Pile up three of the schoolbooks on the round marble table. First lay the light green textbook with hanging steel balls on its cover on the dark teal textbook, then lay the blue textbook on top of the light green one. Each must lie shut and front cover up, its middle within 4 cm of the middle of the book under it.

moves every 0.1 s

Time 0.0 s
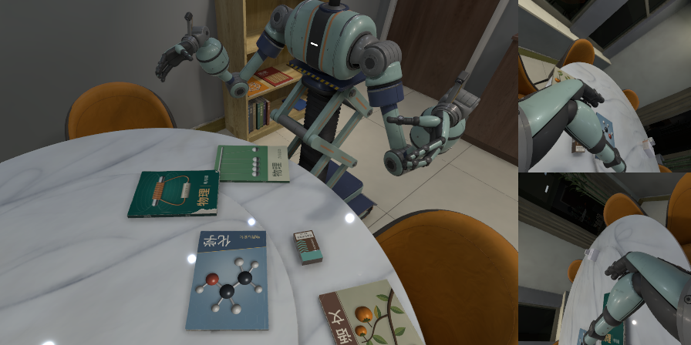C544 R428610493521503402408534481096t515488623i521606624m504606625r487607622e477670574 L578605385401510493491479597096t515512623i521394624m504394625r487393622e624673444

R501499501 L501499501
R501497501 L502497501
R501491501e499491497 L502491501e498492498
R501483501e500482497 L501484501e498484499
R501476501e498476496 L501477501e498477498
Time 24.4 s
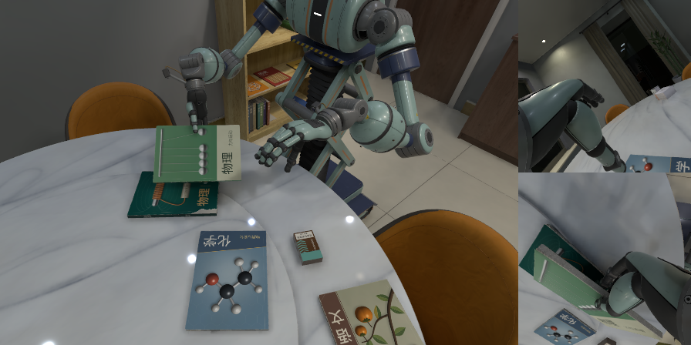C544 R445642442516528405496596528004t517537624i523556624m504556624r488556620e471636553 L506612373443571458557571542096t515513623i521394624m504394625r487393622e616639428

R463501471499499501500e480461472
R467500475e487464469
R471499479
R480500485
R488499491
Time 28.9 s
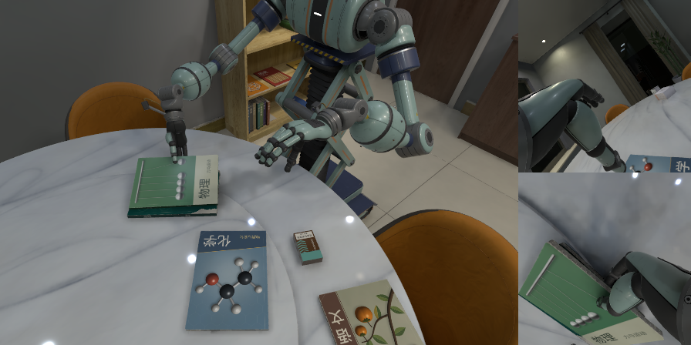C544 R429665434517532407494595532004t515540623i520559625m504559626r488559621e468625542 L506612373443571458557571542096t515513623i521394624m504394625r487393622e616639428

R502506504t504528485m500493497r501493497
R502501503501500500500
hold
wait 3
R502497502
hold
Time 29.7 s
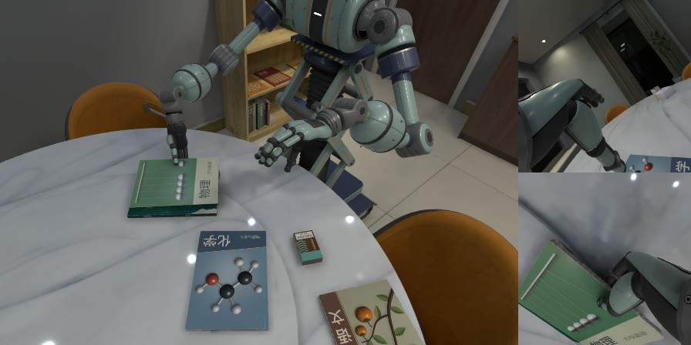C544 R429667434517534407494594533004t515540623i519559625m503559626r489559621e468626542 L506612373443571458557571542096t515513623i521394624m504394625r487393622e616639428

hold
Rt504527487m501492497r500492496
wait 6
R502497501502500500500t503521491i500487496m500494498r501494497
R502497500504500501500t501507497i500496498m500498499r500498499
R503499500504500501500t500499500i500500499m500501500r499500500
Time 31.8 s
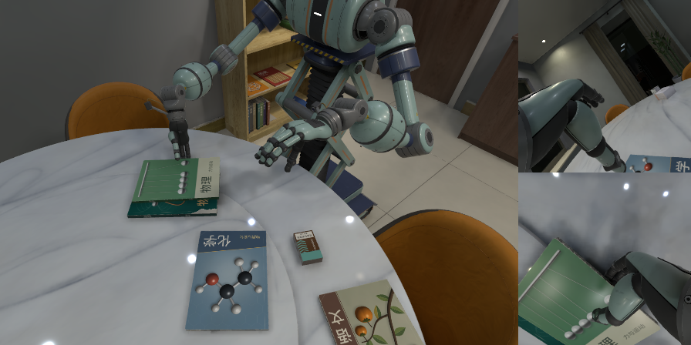C544 R429669441516540410493591540047t515520624i522583624m505580624r488583621e467628546 L506612373443571458557571542096t515513623i521394624m504394625r487393622e616639428

Ri500495501m499496501r500496501
Ri499493501r500494501
Rr500495500
Ri500498500
hold
R501498502
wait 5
Rr499499500
hold
hold
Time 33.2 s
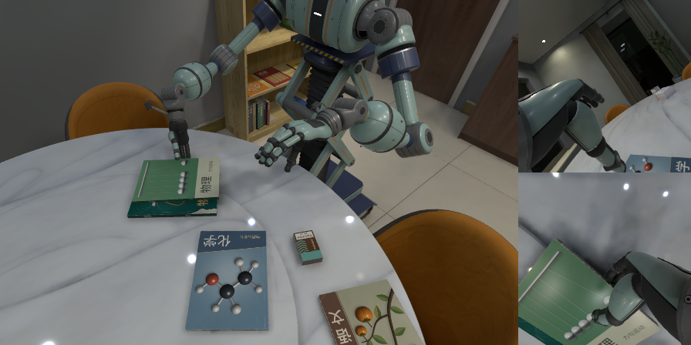C544 R429669441516540410493591540042t515519624i521575625m504576625r487576622e467628546 L506612373443571458557571542096t515513623i521394624m504394625r487393622e616639428

hold
hold
Rr501499501
hold
hold
hold
Rr500499499
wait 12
Rr500499499
hold
hold
hold
R502498502
Rr500499500
hold
hold
hold
Rr500499500
hold
Rr500499501
hold
hold
hold
R502499502503501501500
R501500503505501501500r499499499
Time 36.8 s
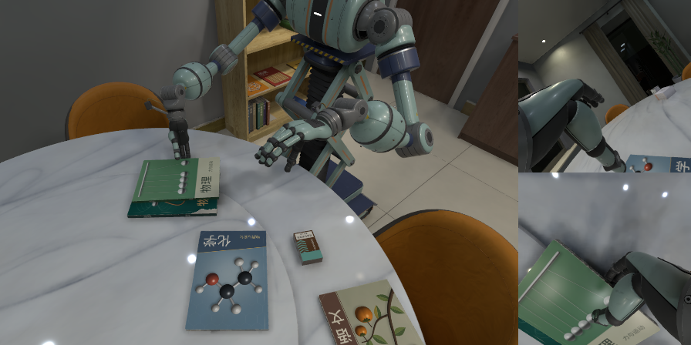C544 R429670441516541410493591540042t515519624i521575625m504576625r488576622e467627546 L506612373443571458557571542096t515513623i521394624m504394625r487393622e616639428

R501501506506502501500r500500499
R502501509506503501500
R502500513505504501500
R502497514503505501500
R505493511500507500500
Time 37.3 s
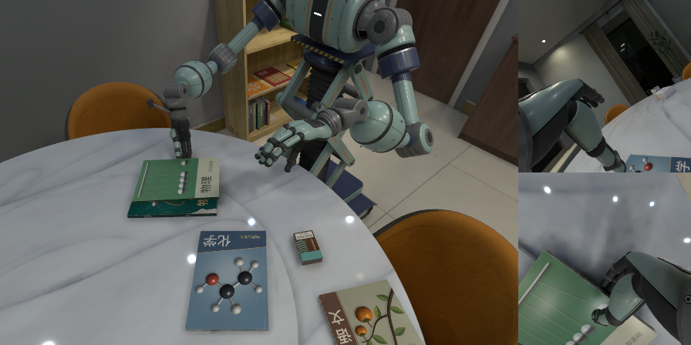C544 R429670446509551414494586550042t515519624i521575625m504576625r488575621e466628548 L506612373443571458557571542096t515513623i521394624m504394625r487393622e616639428

R508489506497508500500
R507490500496507500500
R505493495496505500500
R504496490496502499500
R503498487496500500500
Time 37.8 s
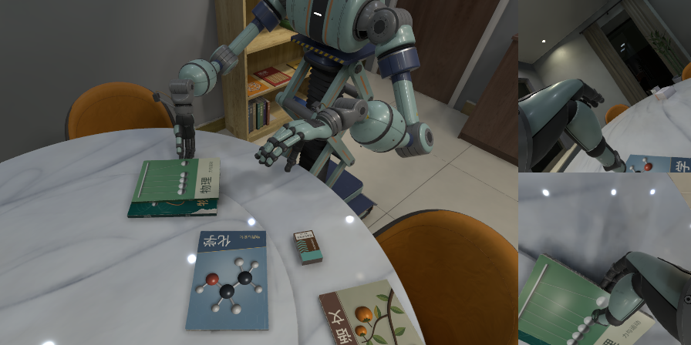C544 R431667445500545411500589545042t515519624i521575625m504576625r488575621e467630551 L506612373443571458557571542096t515513623i521394624m504394625r487393622e616639428

R502498486497500500500
R501499486m500499501
R501498486499500500500
R502498486498500500500
R502498488
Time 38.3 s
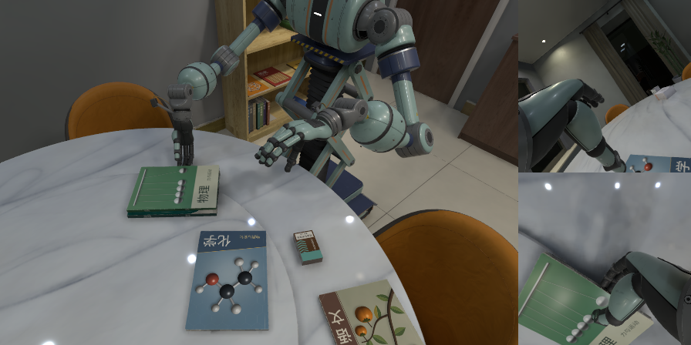C544 R431666437501542409500591542042t515519624i521575625m504576626r488575621e469628544 L506612373443571458557571542096t515513623i521394624m504394625r487393622e616639428

R501497492m501499500
R500491507499500500500
R500484522m500499499
R499476534498501500500m500500499
R499468538497502500500e492506528
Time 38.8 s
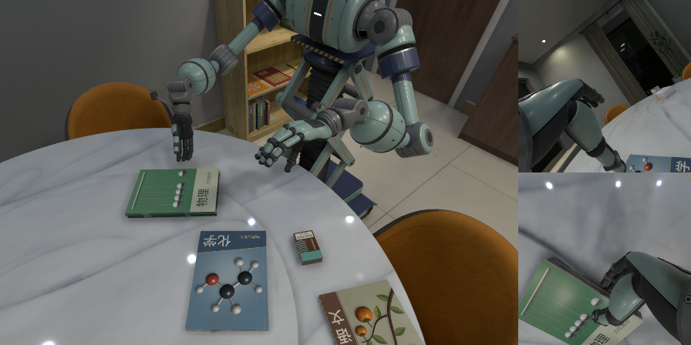C544 R431662440500540409500591540041t515519624i521575625m504574625r488575621e466629550 L506612373443571458557571543096t515513623i521394624m504394625r487393622e616639428

R499464540496502500500m500501500
R499463540496502500500
R499462541496501500500
R499462541496501500500
R498462541496502500500
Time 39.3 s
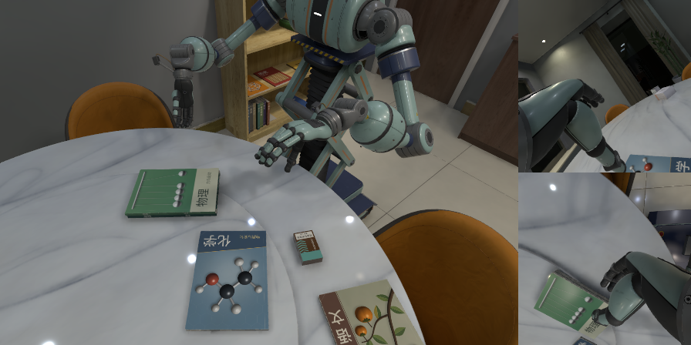C544 R430640463496533406501594533042t515519624i521575625m504575625r488575621e462630571 L506612373443571458557571542096t515513623i521394624m504394625r487393622e616639428

R498462540496502500500
R499462540496501499500e495494524
R499463540496501499500
R498466537497502500500
R498471531497502500500
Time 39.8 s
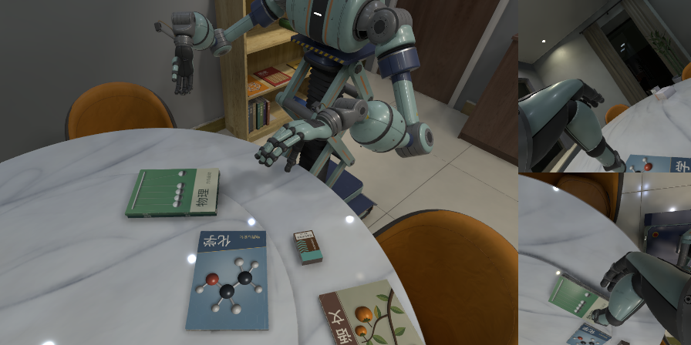C544 R429621484493527404502596527042t515519624i521575625m504575625r488575621e459626588 L506612373443571458557571542096t515513623i521394624m504394625r487393622e616639428

R499478523
R500486515498500500500
R500493507
hold
R501499501
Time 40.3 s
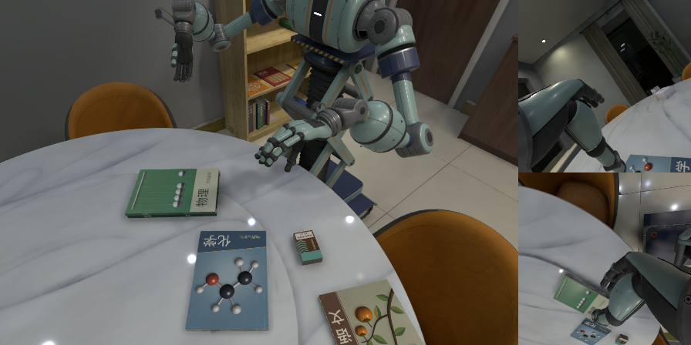C544 R429614491492524403502597524042t515519624i521575625m504575625r488575621e459624593 L506612373443571458557571542096t515513623i521394624m504394625r487393622e616639428

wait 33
L500500501
L496502500501500500500e489498495
L491505500503500501500e486497493
L485507500504500501500e482498493
L480509500505501501500e477498492
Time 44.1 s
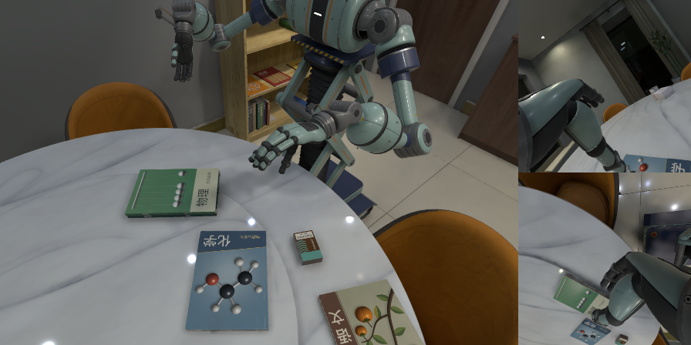C544 R429614491492524403502597524042t515519624i521575625m504575625r488575621e459624593 L503614373443572460556570545096t515513623i521394624m504394625r487393622e613638426

L475512500506501501500e474497491
L470514500507501502500e471495491
L466514501507500502500e468493490
L463515502507500501500e465491489
L461516503507501500500e463490489
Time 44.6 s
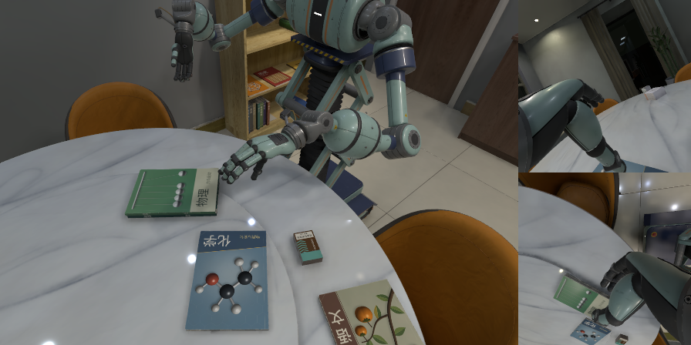C544 R429614491492524403502597524042t515519624i521575625m504575625r488575621e459624593 L484623373441575471555564553096t515513623i521394624m504394625r487393622e601635422

L460516504506501500500e462487489
L460515503505500499500e461484490
L461514502504499498500e460481490
L463512501503499498500e461478491
L466510498501498498500e461477492
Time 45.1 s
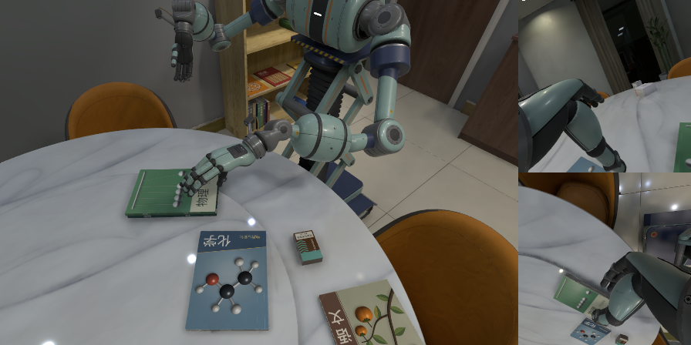C544 R429614491492524403502597524042t515519624i521575625m504575625r488575621e459624594 L462632374443579478557557559096t515513623i521394624m504394625r487393622e584627417

L470506495499498498500e462475493
L474504492498497498500e463473494
L478500489497497498500e465472496
L481498488496498498500e465473498
L484495486495498498500e467473500
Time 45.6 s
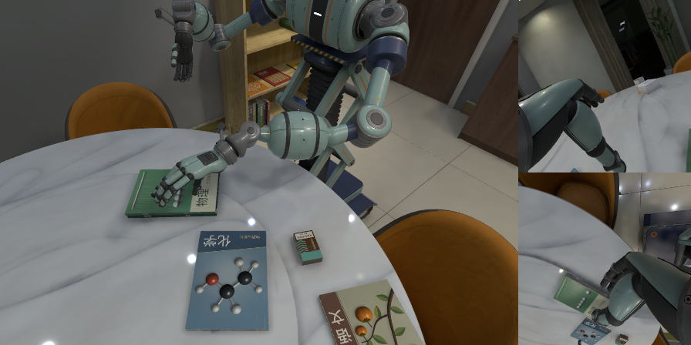C544 R429614491492524403502597524042t515519624i521575625m504575625r488575621e459624593 L449634369447580472556557560096t515513623i521394624m504394625r487393622e570613413

L488491484494497498500e469474502
L491487483493497499500e470476503
L494486484494497499500e473478505
L497485484494498499500e475479505
L498484485494498500500e475481506
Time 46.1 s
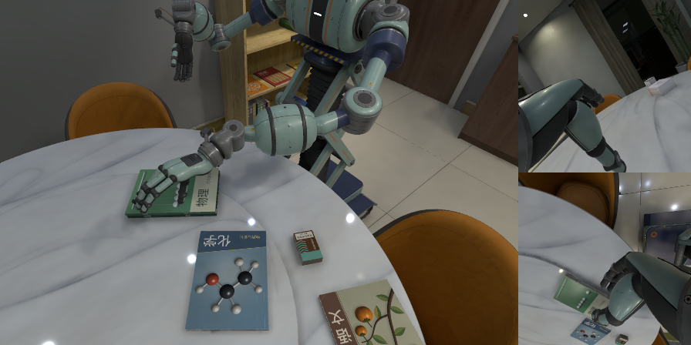C544 R429614491492524403502597524042t515519624i521575625m504575625r488575621e459624594 L442627358451577460555563555096t515513623i521394624m504394625r487393622e562600411

L500485487495498500500e477486507
L501486490496498500500e480490508
L502490493497499500500e481494508
L502494497
hold
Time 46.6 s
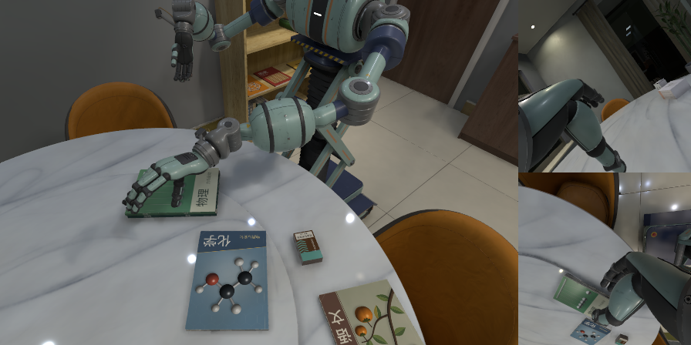C544 R429614491492524403502597524042t515519624i521575625m504575625r488575621e459624593 L442622351452575453553567552096t515513623i521394624m504394625r487393622e559594411

hold
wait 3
R501500501 L502500502
R501504501e499506491 L502504502e484507509
R501511501e499514491 L502511502e485514508
R502519501e499521491 L502519502e485521508
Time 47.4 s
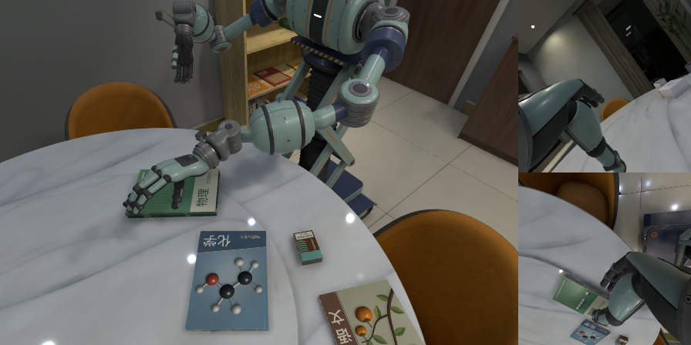C544 R429617491492524403502597524042t515519624i521575625m504575625r488575621e459627593 L442624351452575453553567552096t515513623i521394624m504394625r487393622e559597411

R501523501e499523492 L502523502e485525509
R501525501e500523494 L502525502e484526510
R501522501e500521493 L502522502e484524509
R501519501e499520492 L503519502e485522509
R501516501e498518492 L503516502e485520508
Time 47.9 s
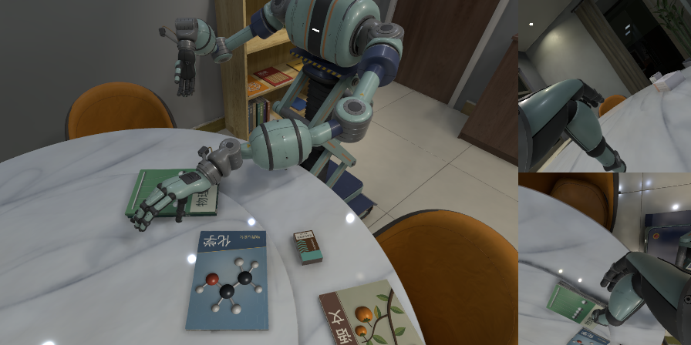C544 R429630491492524403502597524042t515519624i521575625m504575625r488575621e459639594 L442637351452575453553567552096t515513623i521394624m504394625r487393622e559609412

R501517501e498518492 L502517502e485520508
R501519501e498520493 L502518502e485521509
R501519501e498520492 L502519502e485521508
R501518501e498520492 L502518501e485521508
R501518501e498520492 L502518501e486522508
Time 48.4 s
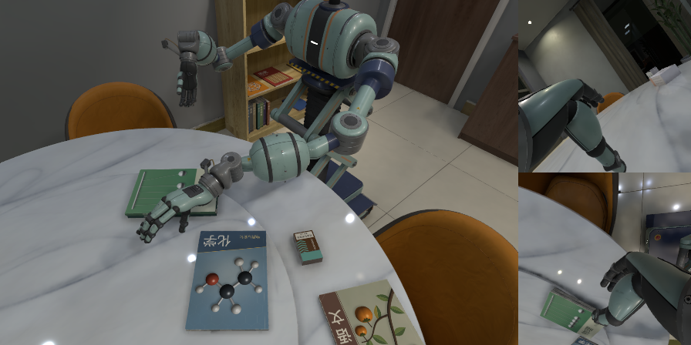C544 R429640491492524403502597524042t515519624i521575625m504575625r488575621e459649594 L442648351452575453553567552096t515513623i521394624m504394625r487393622e559620412

R501517501e498520492 L502517502e486522508
R501513501e497518491 L502513502e487518507
R501506501
hold
L502497502
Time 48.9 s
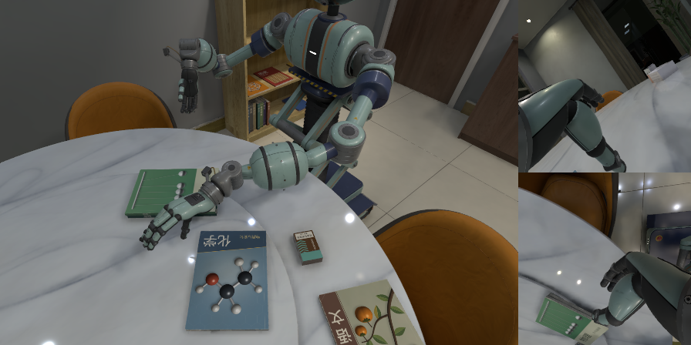C544 R428646491492524403502597524042t515519624i521575625m504575625r488575621e458656593 L442653351452574453553567552096t515513623i521394624m504394625r487393622e559626411

hold
L502501502
hold
hold
hold
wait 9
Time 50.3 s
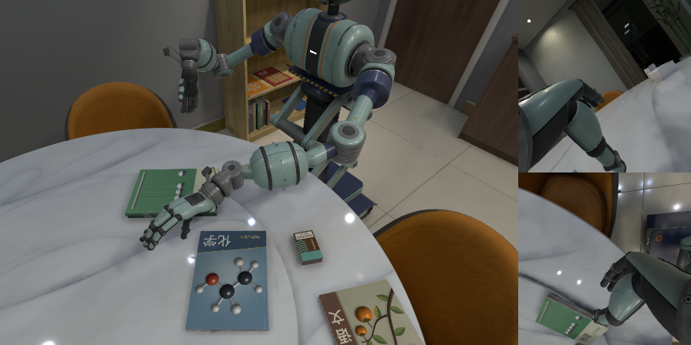C544 R429646491492524403502597524042t515519624i521575625m504575625r488575621e459656593 L442654351452575453553567552096t515513623i521394624m504394625r487393622e559626412

hold
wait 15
L503504502
L504509501500499500500
L505514500
L506516500
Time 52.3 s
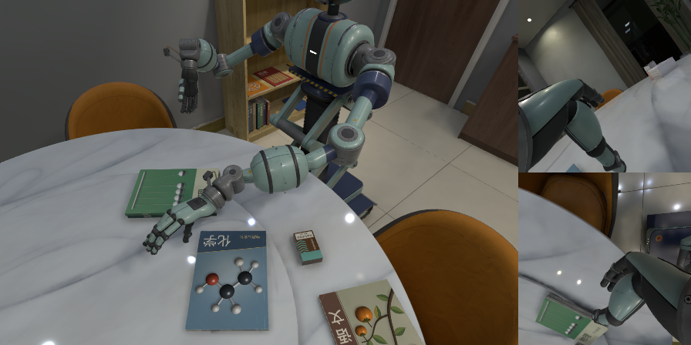C544 R429646491492524403502597524042t515519624i521575625m504575625r488575621e459656593 L443657351453575453553567553096t515513623i521394624m504394625r487393622e559629412

L505515501499500500500
L505513501
L503510502
L503507501
L502505502
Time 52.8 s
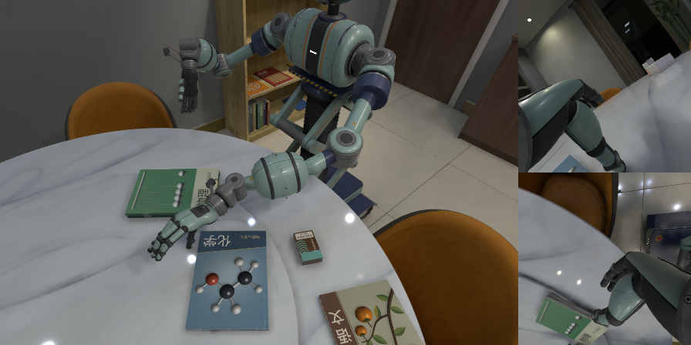C544 R429646491492524403502597524042t515519624i521575625m504575625r488575621e459656593 L444664351453574452553567552096t515512623i521394624m504394625r487393622e559633413

L502506502
L502506501t501501500
hold
hold
Lt501504499
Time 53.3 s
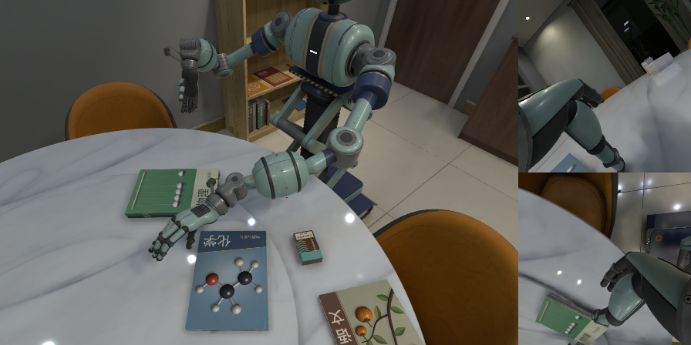C544 R429646491492524403502597524042t515519624i521575625m504575625r488575621e459656593 L444665351453575453553566553096t514509624i521394624m504394625r487393622e559633413

L501504500t502505498
L499504502
L497503505t502506498
L495502508t502507498
L492502511t504507498
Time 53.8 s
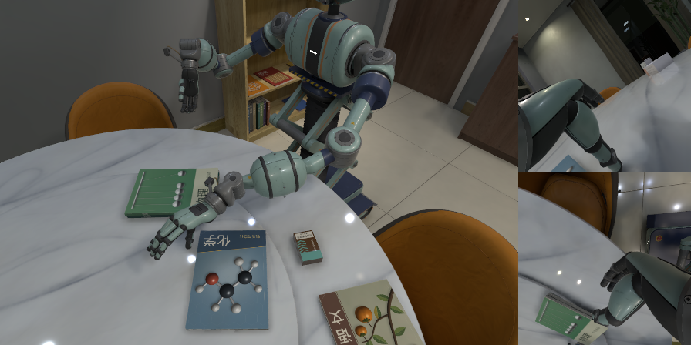C544 R429646491492524403502597524042t515519624i521575625m504575625r488575621e459656593 L442665352454575453553566552096t510510623i521394624m504394625r487393622e558633414

L490502512t506507498
L490502513t508507498
L490502513t510507498
L490502513t511507498
L489502513t511506498
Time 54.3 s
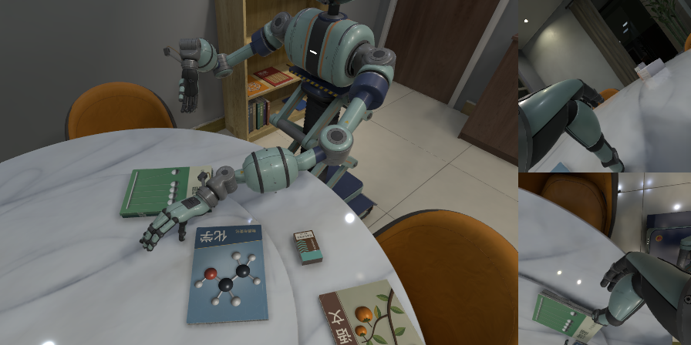C544 R429646491492524403502597524042t515519624i521575625m504575625r488575621e459656593 L437664358454575452554566552096t513513623i521394624m504394625r487393622e553633417

L489502512t510506498
L489503513t509505498
L490503512t509505499
L490503511t507504499e474500520
L491503510
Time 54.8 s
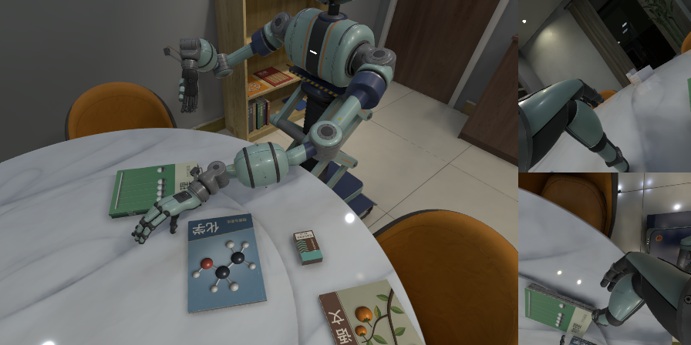C544 R429646491492524403502597524042t515519624i521575625m504575625r488575621e459656593 L430664363453575453554566552096t519513623i521394624m504394625r487393622e547633421

L494503508t503504498
L497503505t501505498
L500502503t500506498
L503502501499499501500t497507498
Lt494507497
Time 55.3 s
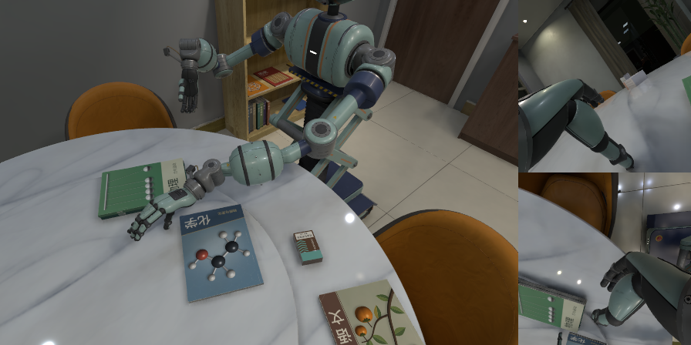C544 R429646491492524403502597524042t515519624i521575625m504575625r488575621e459656593 L427664364453575453553567553096t526511624i521394624m504394625r487393622e544633423

Lt493507497
Lt491507497
Lt489507497
L505499500t489507497
L506496500t490506497
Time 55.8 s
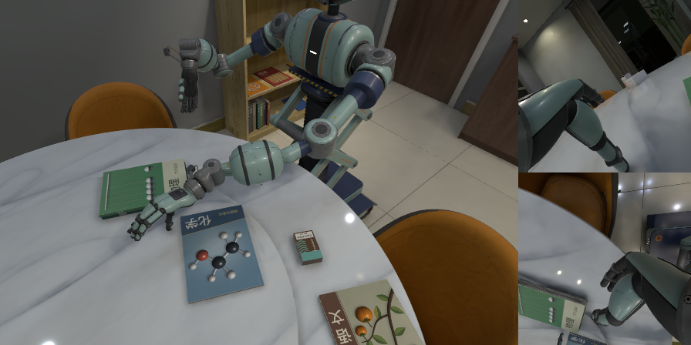C544 R429646491492524403502597524042t515519624i521575625m504575625r488575621e459656593 L428664364453575453552567553096t517515622i521394624m504394625r487393622e544633423

L510496498t491505497
L513497498t495502498
L515498501t499499500
L515498505t503496503
L516498507t504495503
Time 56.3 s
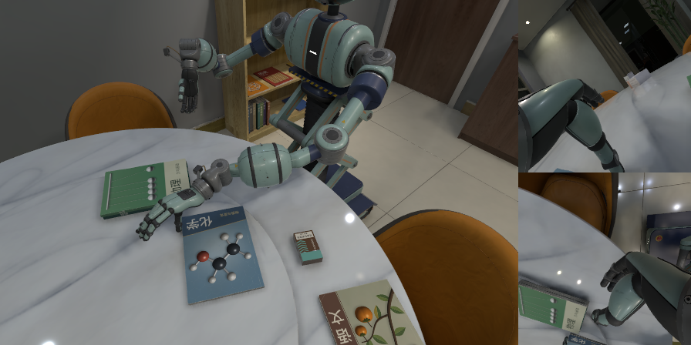C544 R429646491492524403502597524042t515519624i521575625m504575625r488575621e459656593 L434664364453574452552567552096t513515622i521394624m504394625r487393622e551634418

L517498508t503496502
L518498509t502499501e509502495
L519499511t501500500e510501495
L520499511
L520499511
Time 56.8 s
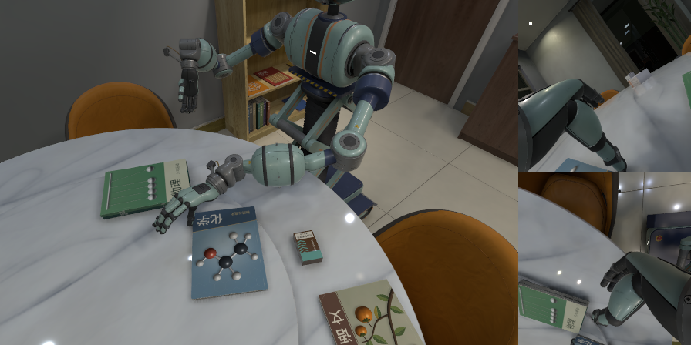C544 R429646491492524403502597524042t515519624i521575625m504575625r488575621e459656593 L442664368453574452552567552096t516511623i521394624m504394625r487393622e562635412

L521499511
L520499512t499503499
L520499512
L520499512t498503499
L520499511t498503499e510501497
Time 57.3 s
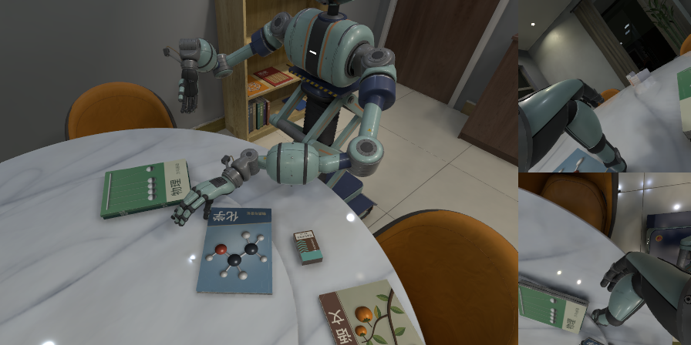C544 R429646491492524403502597524042t515519624i521575625m504575625r488575621e459656593 L453664374453574452552567552096t516511623i521394624m504394625r487393622e573637408

L520499511e509500497
L520499511e509501498
L519499511
L517499510
L514499507
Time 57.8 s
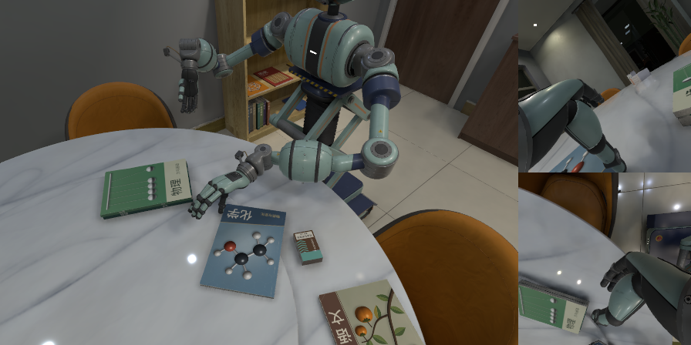C544 R429646491492524403502597524042t515519624i521575625m504575625r488575621e459656593 L463664380453574452552567552096t515513623i521394624m504394625r487393622e582636406

L508499505
hold
hold
hold
L497495502t500497501i500503501m500503500r500504500
L493490503t500493502i500507501m500507500r500507500
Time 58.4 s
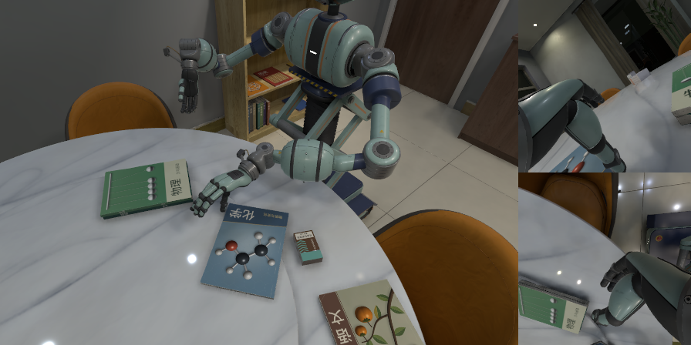C544 R429646491492524403502597524042t515519624i521575625m504575625r488575621e459656593 L464663381453574452553567552096t515513623i521395624m504395625r487394622e583636406

L492480504t500490502i500509501m500510500r500509500
L493472503t500489501i500509500m500510500r500510500e485490500
L495467502t500489500i500509500m500510500r500510500e486486499
L497468502t500491499i500510500m500510500r500510500e488486499
L499475502t500491500i500510500m500511500r500510500
